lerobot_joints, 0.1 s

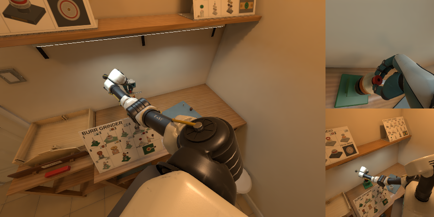R joints 55 13 36 -25 -72 61, 637 -462 221, 0 0 -100, 39 -92 0, 20, tips 15 29 124, 24 64 125, 6 64 125, -10 40 60, -21 40 54. Torso joints 442. Base. Head -55 49. Camera 40 -68 772, 38 -54 -75, -82 -58 0
{"j1.pos": 55.4, "j2.pos": 13.2, "j3.pos": 35.8, "j4.pos": -24.5, "j5.pos": -72.0, "j6.pos": 61.4, "grip.pos": 21, "thumb_x.pos": 14.8, "thumb_y.pos": 28.9, "thumb_z.pos": 124.1, "index_x.pos": 23.9, "index_y.pos": 63.8, "index_z.pos": 124.9, "middle_x.pos": 6.2, "middle_y.pos": 63.6, "middle_z.pos": 125.4, "ring_x.pos": -10.1, "ring_y.pos": 40.3, "ring_z.pos": 60.3, "little_x.pos": -21.5, "little_y.pos": 40.4, "little_z.pos": 54.2, "t1.pos": 442.2, "forward.pos": 0.0, "left.pos": 0.0, "turn_left.pos": 0.0, "pan.pos": -54.7, "tilt.pos": 48.5}

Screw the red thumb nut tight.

{"j1.pos": 56.1, "j2.pos": 13.1, "j3.pos": 34.5, "j4.pos": -25.2, "j5.pos": -72.3, "j6.pos": 63.0, "grip.pos": 26, "thumb_x.pos": 14.8, "thumb_y.pos": 25.9, "thumb_z.pos": 124.1, "index_x.pos": 23.9, "index_y.pos": 66.8, "index_z.pos": 124.8, "middle_x.pos": 6.2, "middle_y.pos": 66.6, "middle_z.pos": 125.4, "ring_x.pos": -10.1, "ring_y.pos": 40.5, "ring_z.pos": 61.5, "little_x.pos": -21.1, "little_y.pos": 40.5, "little_z.pos": 55.4, "t1.pos": 442.2, "forward.pos": -0.1, "left.pos": 0.0, "turn_left.pos": 0.0, "pan.pos": -54.7, "tilt.pos": 48.5}
